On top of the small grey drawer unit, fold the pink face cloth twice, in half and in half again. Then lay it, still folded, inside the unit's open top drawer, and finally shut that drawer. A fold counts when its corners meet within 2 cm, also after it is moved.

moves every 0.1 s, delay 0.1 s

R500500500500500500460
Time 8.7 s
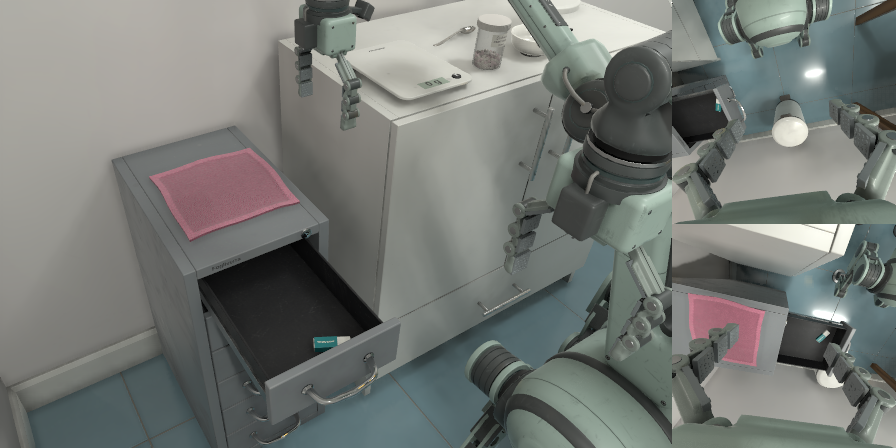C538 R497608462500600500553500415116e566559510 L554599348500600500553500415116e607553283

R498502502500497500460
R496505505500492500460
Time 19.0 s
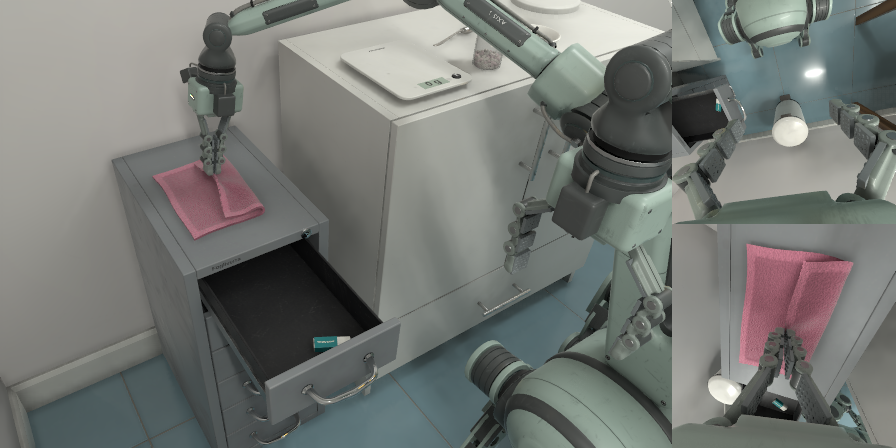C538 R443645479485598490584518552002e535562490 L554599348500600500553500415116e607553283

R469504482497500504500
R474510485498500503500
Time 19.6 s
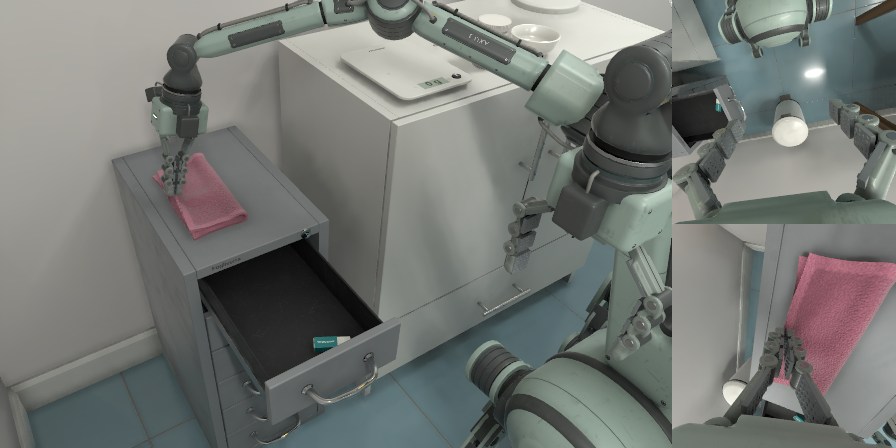C538 R427652470480597487583524551002e522572476 L554599348500600500553500415116e607553283

hold
R500500500
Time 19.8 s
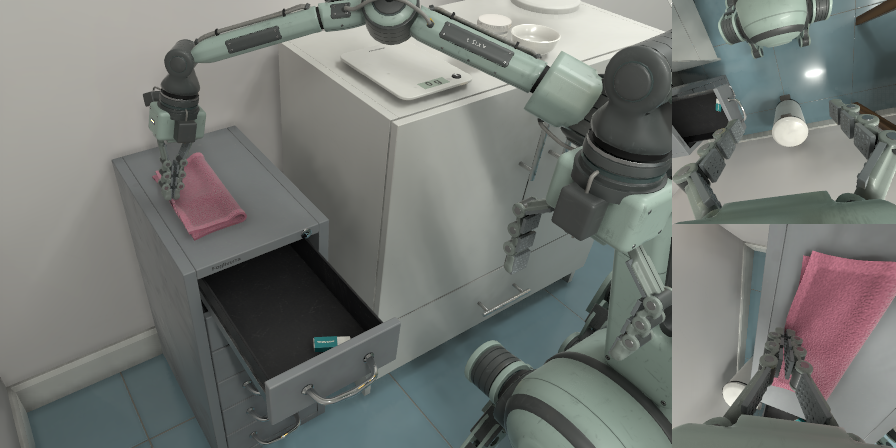C538 R426653470479597487582524551002e521572476 L554599348500600500553500415116e607553283

hold
hold
hold
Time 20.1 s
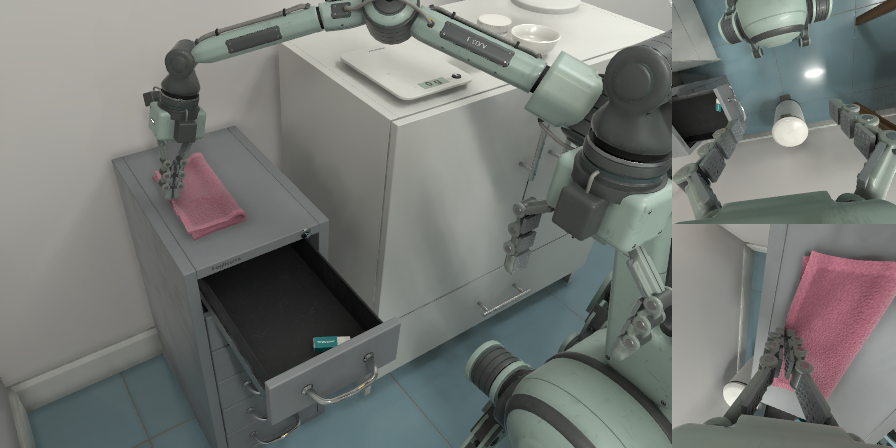C538 R426653470479597487582525551002e521572476 L554599348500600500553500415116e607553283

R499498500500500500526
R498496499
R496493497
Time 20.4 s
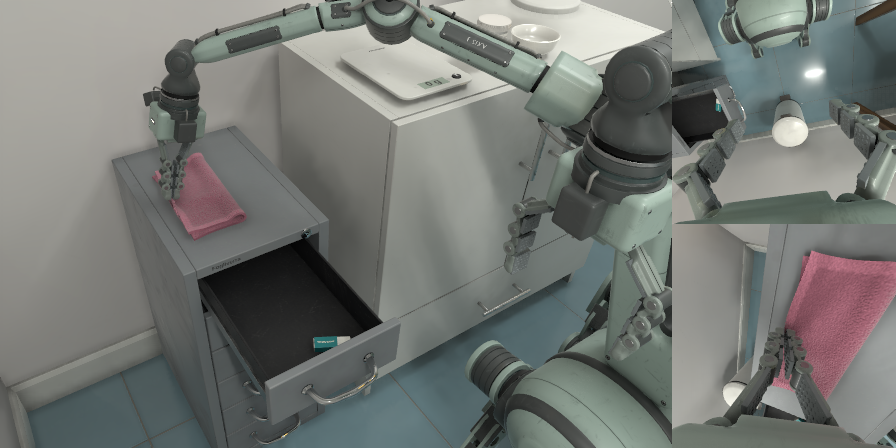C538 R426652470479597487582524551002e521572475 L554599348500600500553500415116e607553283

R495490496
R498485496500503500500
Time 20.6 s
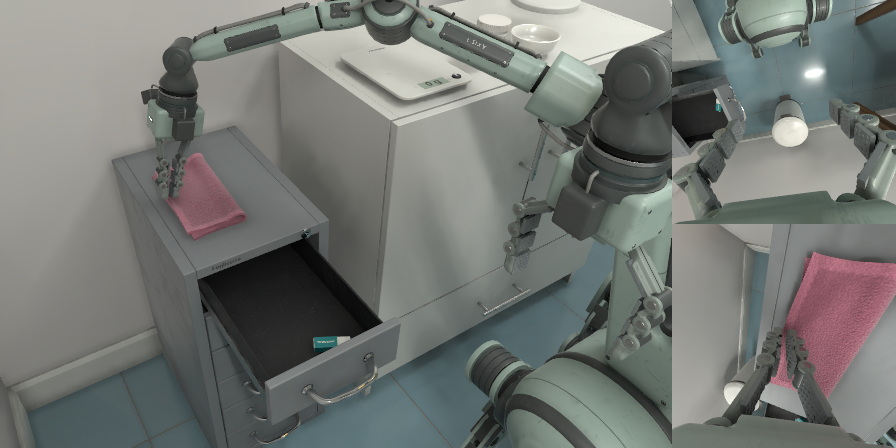C538 R425650469479597487582525551017e521572474 L554599348500600500553500415116e607553283

R501482497500506500500
R505486496500511499500
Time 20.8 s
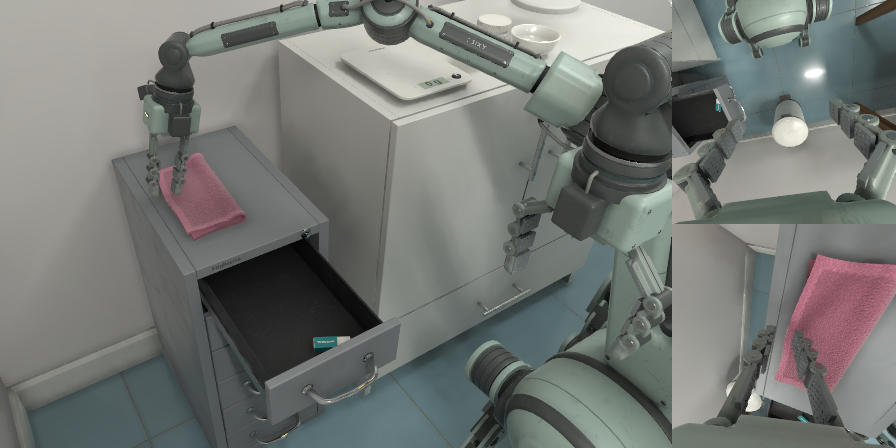C538 R425647468479597488584525548028e522569474 L554599348500600500553500415116e607553283

R509493494500515499500
R510496494500517499500
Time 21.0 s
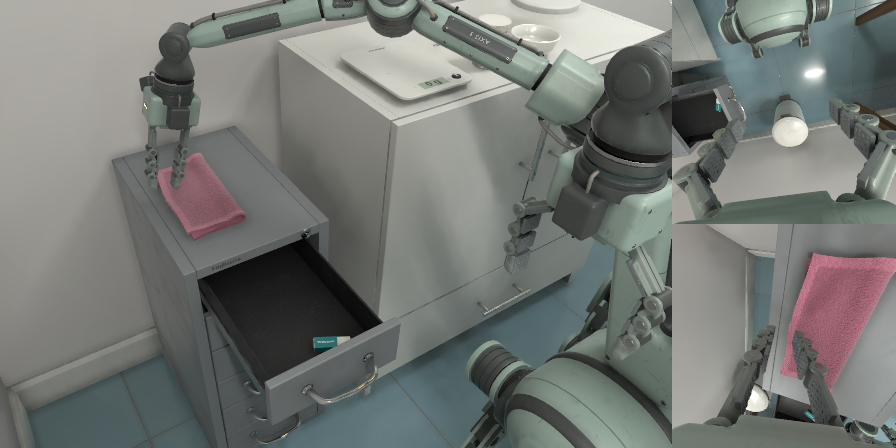C538 R426644467478597490588524540028e523566475 L554599348500600500553500415116e607553283

R511496494500517499500
R511496493499517498500
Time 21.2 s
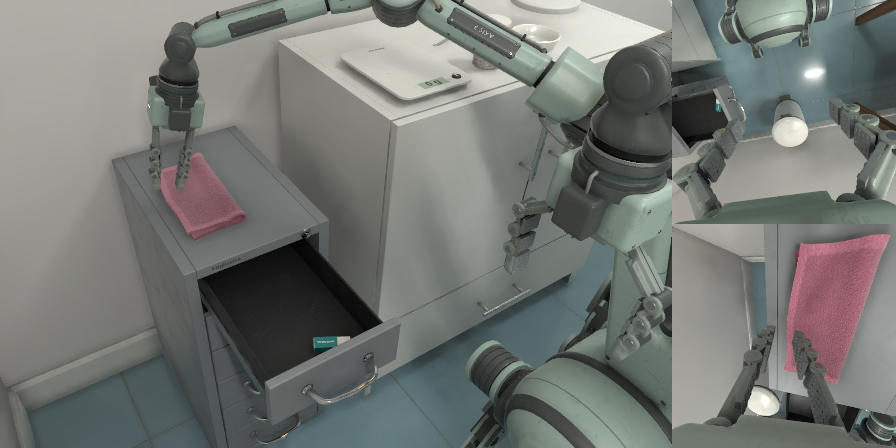C538 R428643466478597493593524528028e525562476 L554599348500600500553500415116e607553283

R511496494499517498500
R510496494500517499500
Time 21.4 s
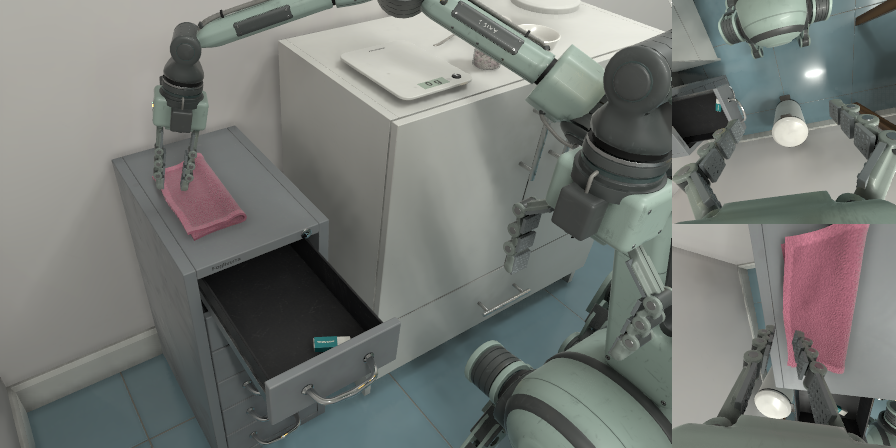C538 R431643464478597495596523515028e526559475 L554599348500600500553500415116e607553283

R510497494500517499500
R511497493500517499500
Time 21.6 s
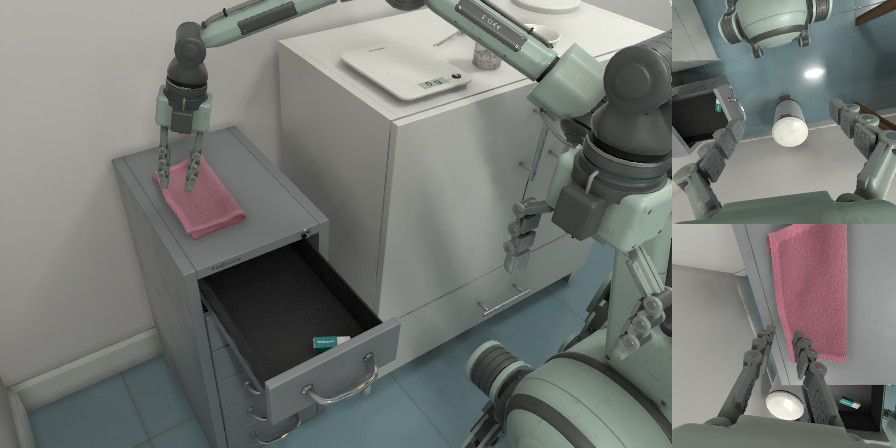C538 R433642463478597498597522503028e527556474 L554599348500600500553500415116e607553283

R511497494500518498500
R510496494500518498500e504491496
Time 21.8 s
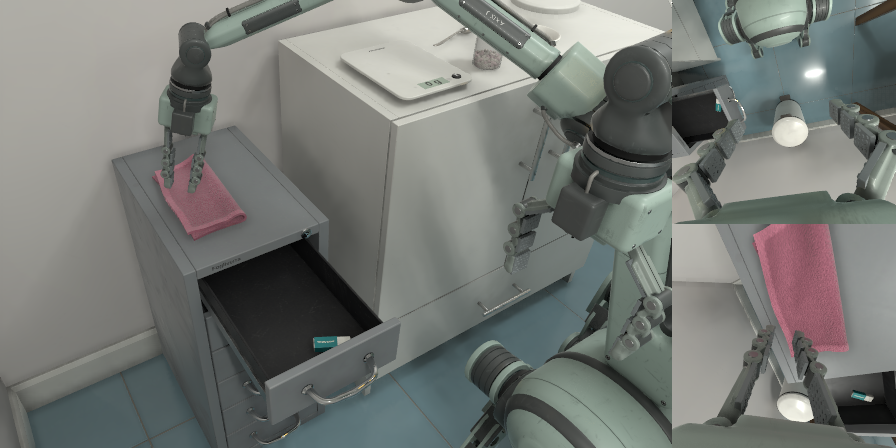C538 R435641461478598500597522493028e528555474 L554599348500600500553500415116e607553283

R510496494499517499500e504494501
R511497494499517499500e504492498
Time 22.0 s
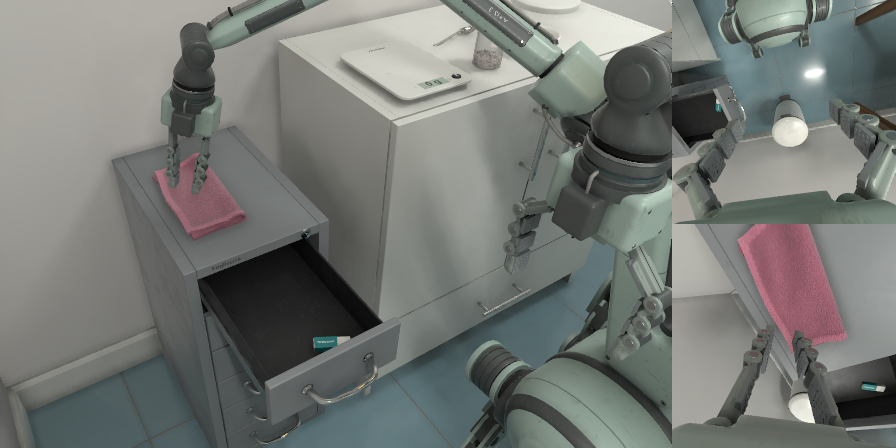C538 R438640460480598503595520476028e529552473 L554599348500600500553500415116e607553283

R511496493500517499500e503492496
R511496494500517498500e502495498
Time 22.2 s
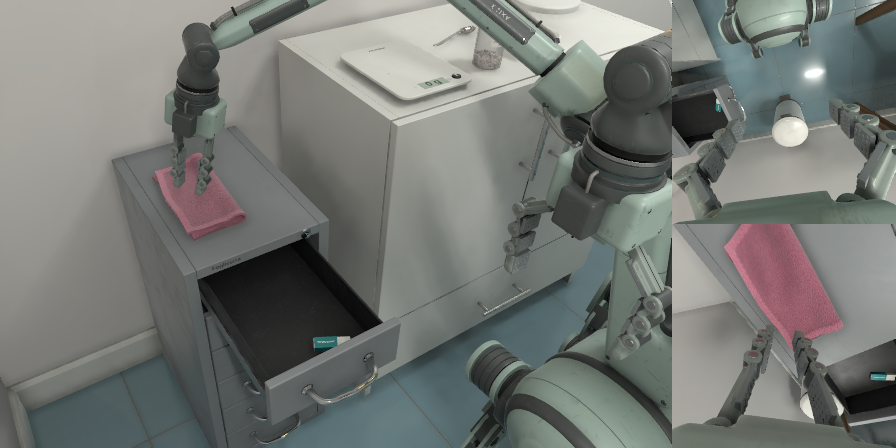C538 R439640459480598504592520467028e530551472 L554599348500600500553500415116e607553283

R511497494499517498500e502495497
R511497494500517499500e502495497
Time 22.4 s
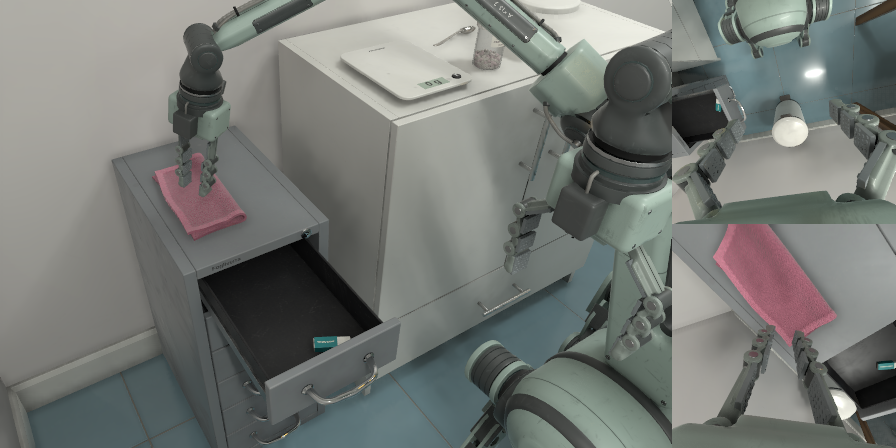C538 R442639457483598507586519452028e531549471 L554599348500600500553500415116e607553283

R510497493500517499500e502497499
R510496493499517499500e501499501
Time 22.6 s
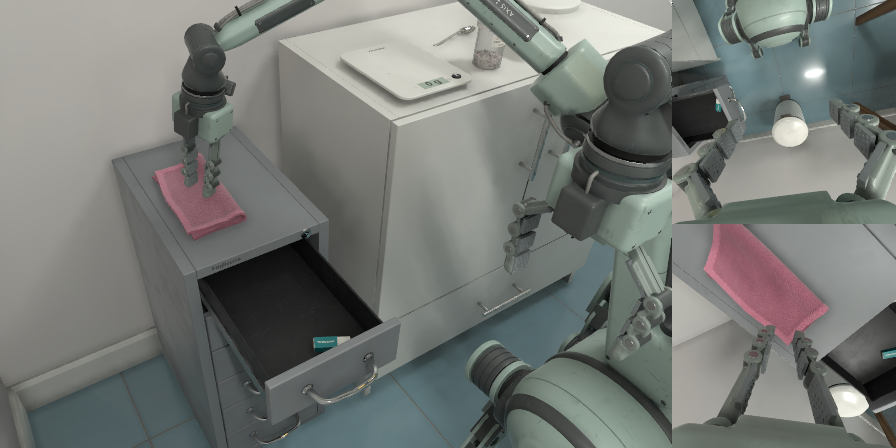C538 R445638455484598510579518441028e531548471 L554599348500600500553500415116e607553283

R511496494500517498500e501500502
R511496494500517499500
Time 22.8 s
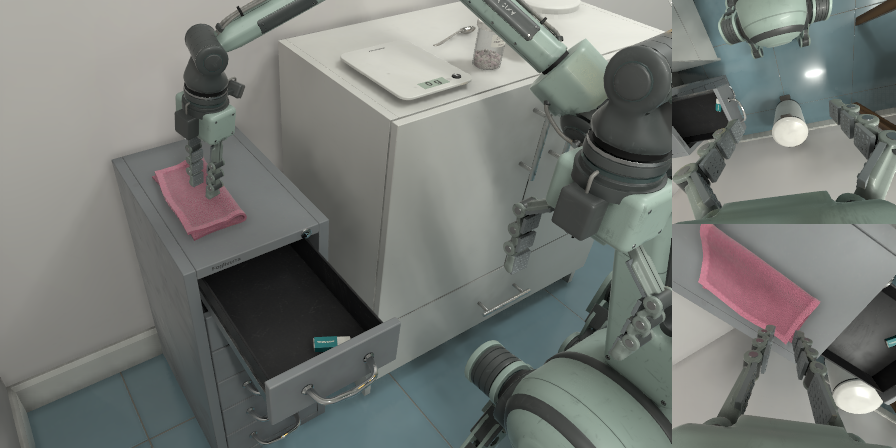C538 R446637454486598511573517434028e531548471 L554599348500600500553500415116e607553283

R510498494500516499500e501497498
R508498495499513499500
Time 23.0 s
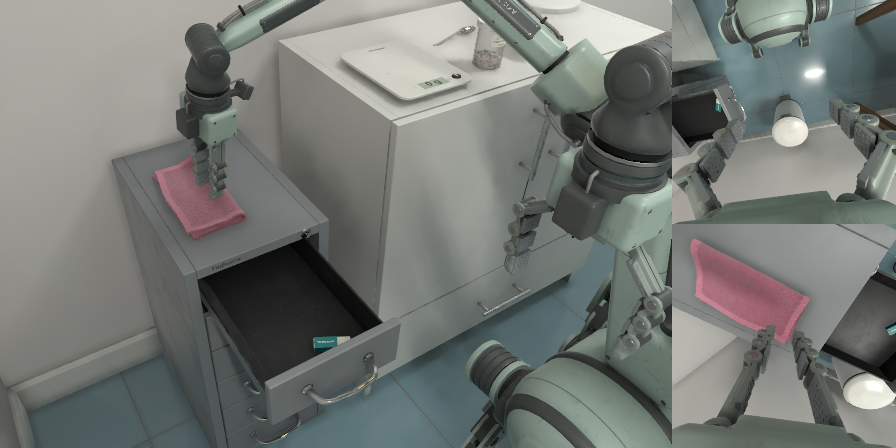C538 R449636452489599513561517423028e532547471 L554599348500600500553500415116e607553283

R506499496499510499500e500502502
R503499498
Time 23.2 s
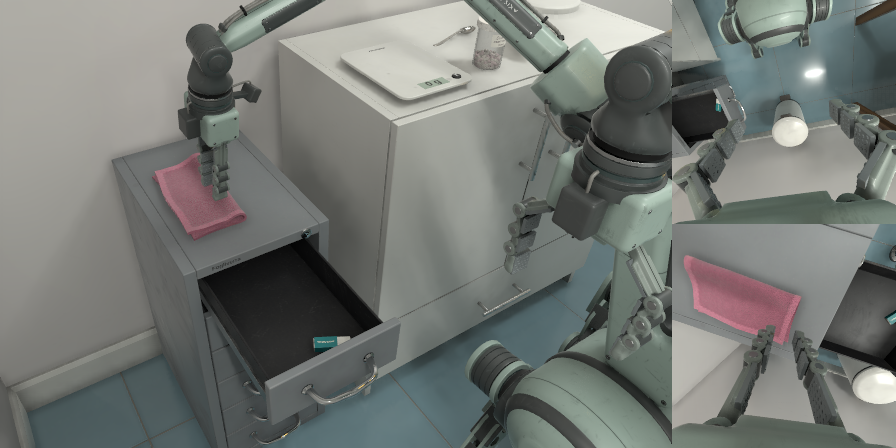C538 R451636451491599513554516417028e532547471 L554599348500600500553500415116e607553283

hold
hold
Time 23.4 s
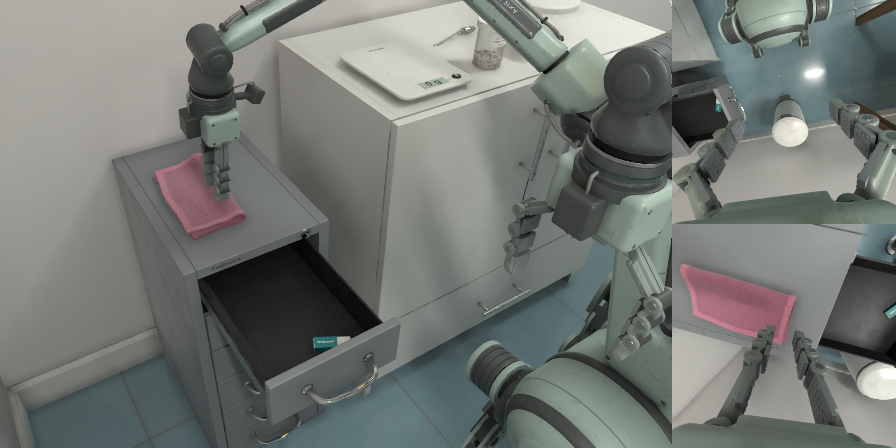C538 R452636451491599513552516416028e532547471 L554599348500600500553500415116e607553283

R500500500
R500501500
R499509500
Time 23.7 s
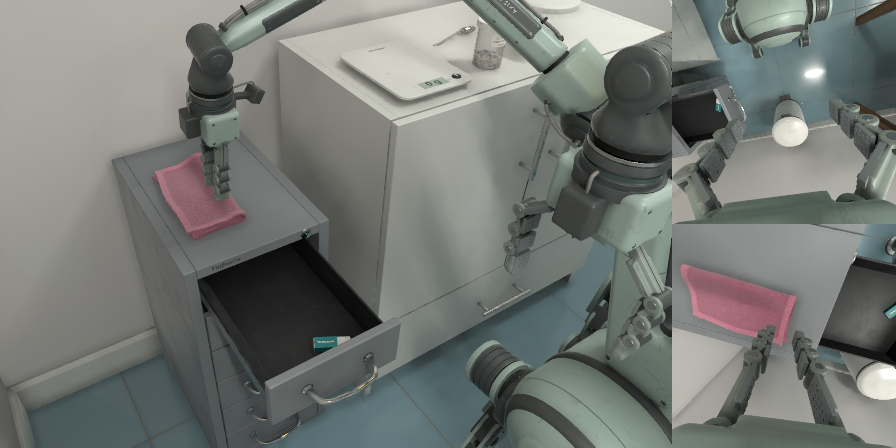C538 R451636451491599513552516416028e532547471 L554599348500600500553500415116e607553283

R498519500500501500500
R498529501
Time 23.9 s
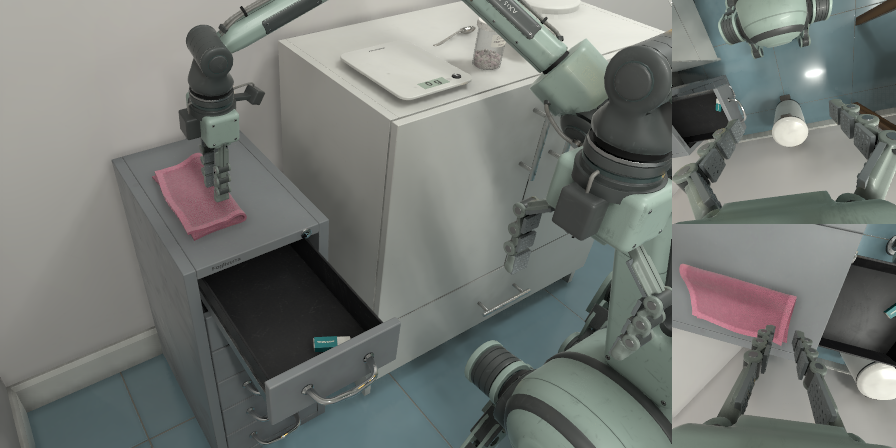C538 R451638451491599513552516416028e530549471 L554599348500600500553500415116e607553283

R498533501
R498532500
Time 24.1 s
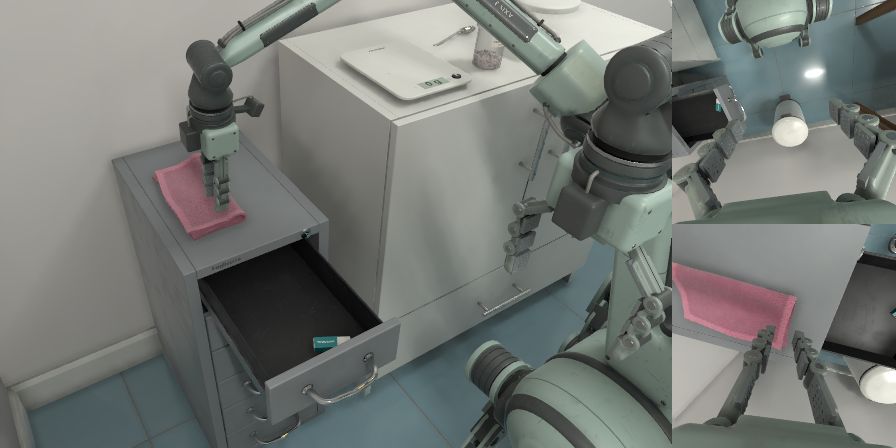C538 R451645451492599513551516415028e528552471 L554599348500600500553500415116e607553283

R498527500
R498519500e494506495
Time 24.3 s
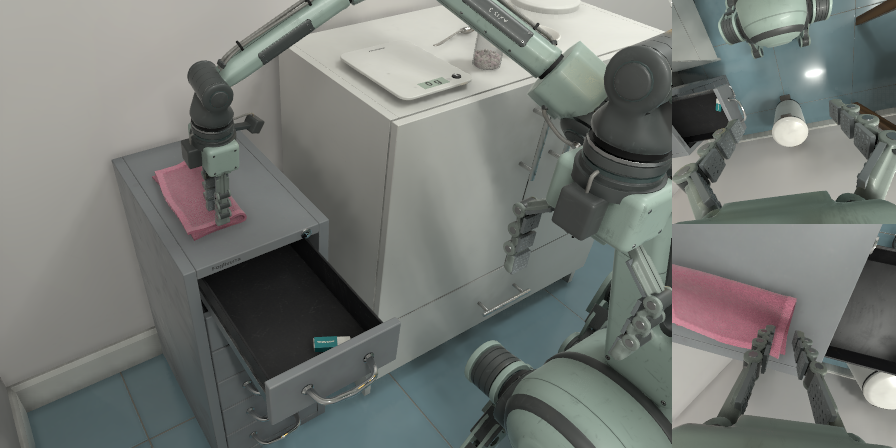C538 R450652451492599513551516416028e526555470 L554599348500600500553500415116e607553283

R499512500
R500506500
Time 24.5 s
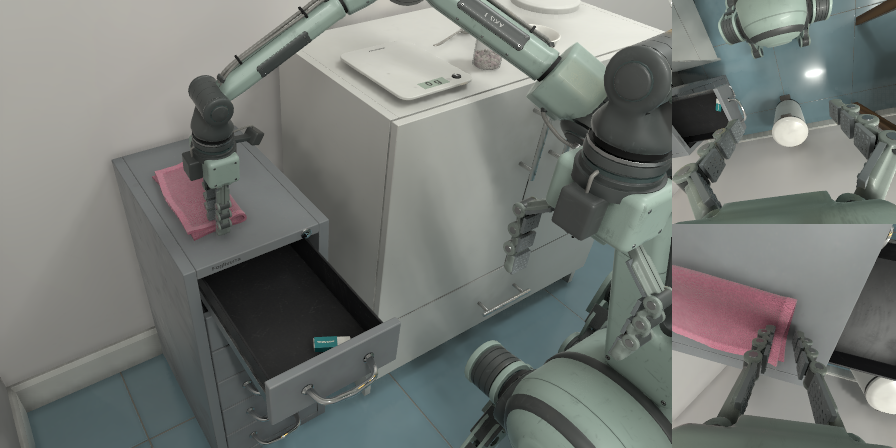C538 R450655451492599513551516415028e525555470 L554599348500600500553500415116e607553283

R500505501500501500500
hold
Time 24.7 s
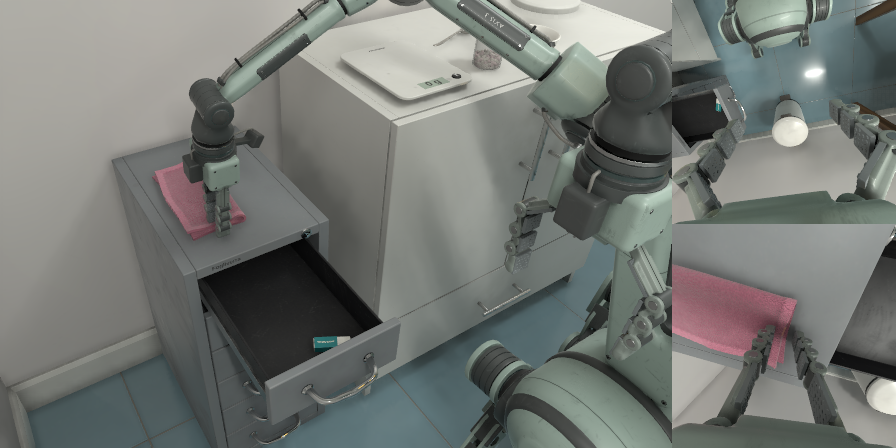C538 R450656451491599513551516416028e525555469 L554599348500600500553500415116e607553283

hold
R499504502500500500472
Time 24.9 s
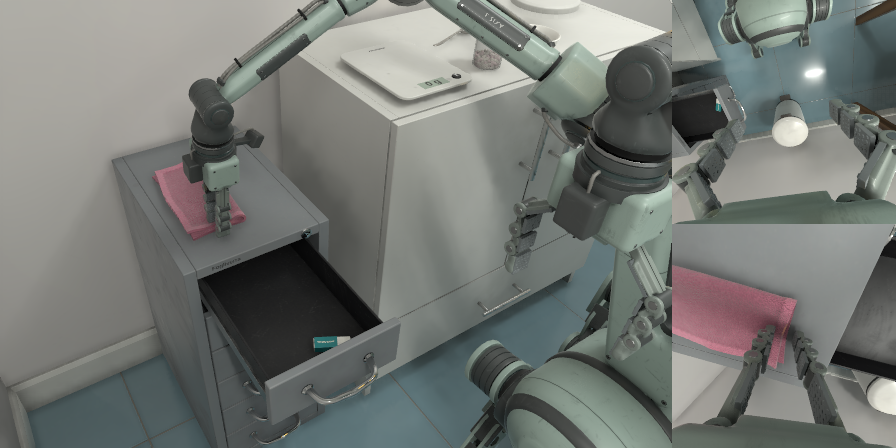C538 R450656451492599513551516415028e525555469 L554599348500600500553500415116e607553283

R498503504
R497503506
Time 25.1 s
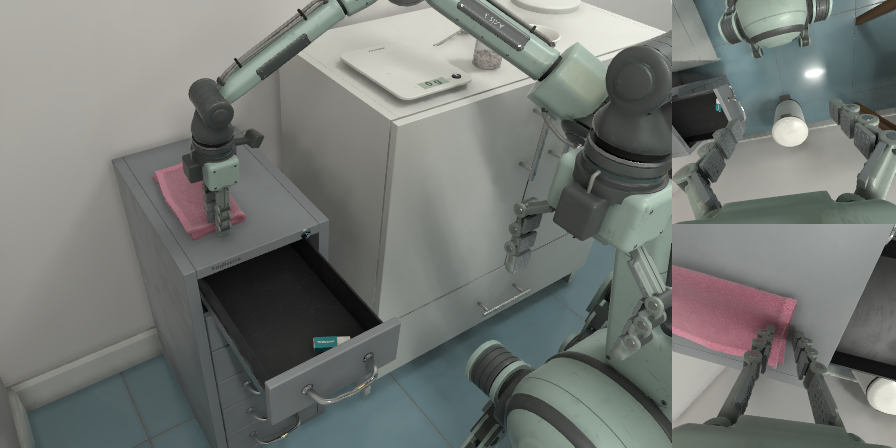C538 R450656451492599513551516415028e525555469 L554599348500600500553500415116e607553283

R497503507
R498503505
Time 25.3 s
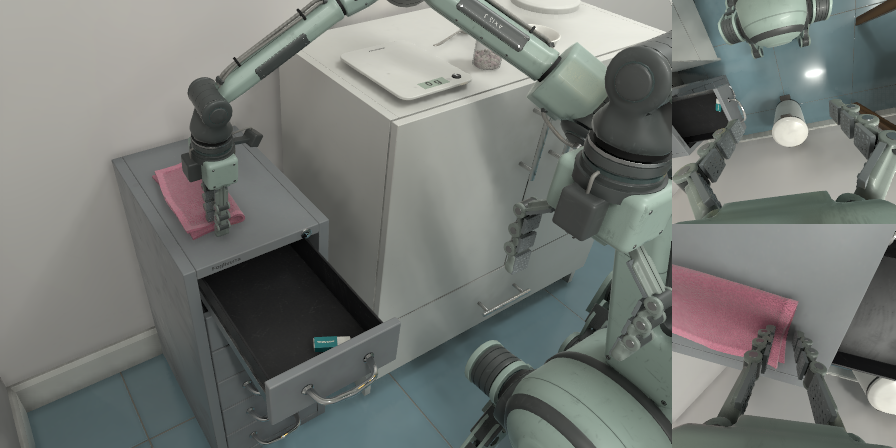C538 R449656453491599513551516415021e525556470 L554599348500600500553500415116e607553283

R499503503
hold
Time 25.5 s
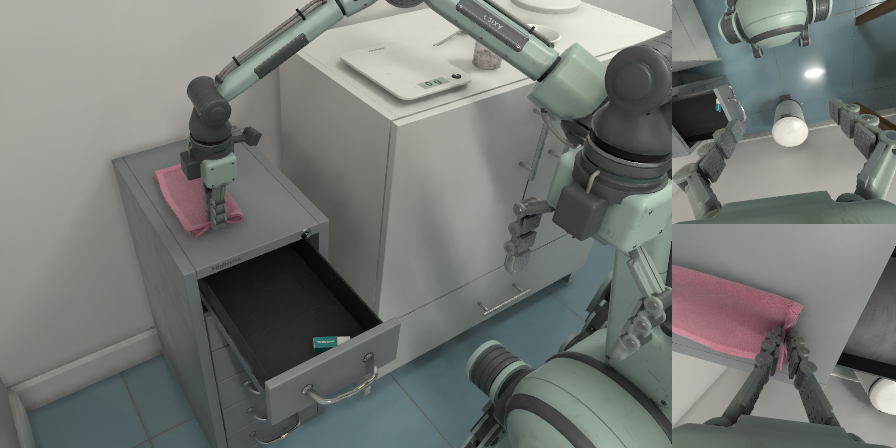C538 R448656453491599513551516415005e525556470 L554599348500600500553500415116e607553283

R500502502
hold
